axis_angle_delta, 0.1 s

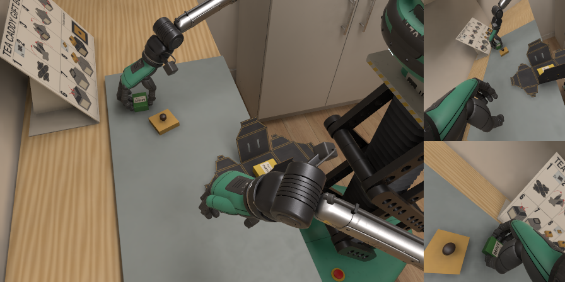R 622 -294 36, 0 0 -100, 100 4 0, 36, tips 16 22 124, 21 73 125, 4 73 125, -13 71 121, -28 71 109. L 485 167 168, -1 1 -100, -53 85 1, 38, tips 15 -21 125, 21 -73 125, 4 -74 125, -12 -74 121, -28 -76 109. Base. Camera 595 456 742, -14 -62 -77, -97 25 -2

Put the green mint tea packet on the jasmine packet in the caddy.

right position: 0.0 0.0 0.0; gripper: 2.1; thumb: 0.0 0.9 -0.2; index: 0.0 -0.5 -0.1; middle: 0.0 -0.3 -0.1; ring: 0.0 -0.2 -0.1; little: 0.0 0.0 0.0
left position: 0.0 0.0 0.0; gripper: 3.8; thumb: 0.0 0.0 0.0; index: 0.0 0.0 0.0; middle: 0.0 0.0 0.1; ring: 0.0 0.0 0.0; little: 0.0 -0.1 0.0
base: 0.0 0.0 0.0
